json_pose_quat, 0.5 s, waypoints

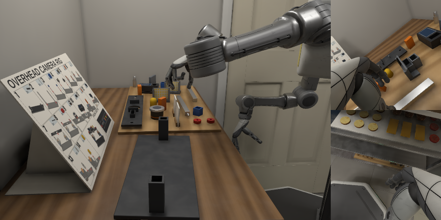R 300 -20 556, -62 1 -78, 73 36 -58, 104, tips 9 -10 133, 25 112 135, 7 113 135, -11 113 131. L 544 267 906, 1 0 -100, -82 -57 0, 52, tips 13 -15 134, 26 -83 135, 6 -83 135, -10 -43 72. Base. Camera 7 1220 1177, 51 -79 -33, -84 -54 0
{"right": {"position": [0.300, -0.020, 0.556], "rotation": [0.275, -0.535, -0.778, 0.182], "gripper": 0.104, "thumb": [0.009, -0.010, 0.133], "index": [0.025, 0.112, 0.135], "middle": [0.007, 0.113, 0.135], "ring": [-0.011, 0.113, 0.131]}, "left": {"position": [0.544, 0.267, 0.906], "rotation": [0.000, -0.885, 0.466, -0.003], "gripper": 0.052, "thumb": [0.013, -0.015, 0.134], "index": [0.026, -0.083, 0.135], "middle": [0.006, -0.083, 0.135], "ring": [-0.010, -0.043, 0.072]}, "base": [0.000, 0.000, 0.000]}

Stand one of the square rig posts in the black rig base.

{"left": {"position": [0.533, 0.267, 0.876], "rotation": [-0.001, -0.903, 0.429, -0.002], "gripper": 0.046, "thumb": [0.013, -0.020, 0.134], "index": [0.026, -0.082, 0.136], "middle": [0.006, -0.082, 0.135], "ring": [-0.011, -0.043, 0.072]}}
